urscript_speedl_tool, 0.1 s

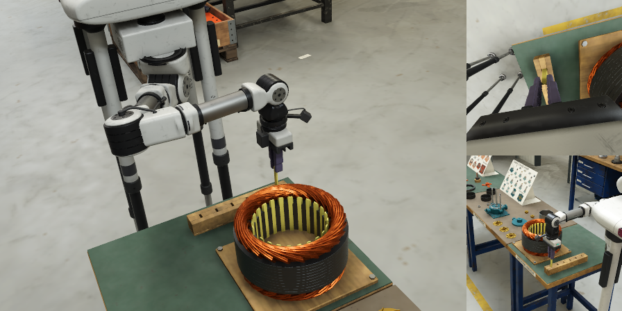R 28 812 1187, -1 100 0, 41 1 -91, 12. Base. Camera 1725, -6 54 84, 99 11 0

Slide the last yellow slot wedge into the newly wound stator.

speedl(in_tool([-0.001, 0.000, -0.040, 0.00, 0.00, 0.00]), a=5)
rq_move(255)
set_base([0.000, 0.000, 0.00])
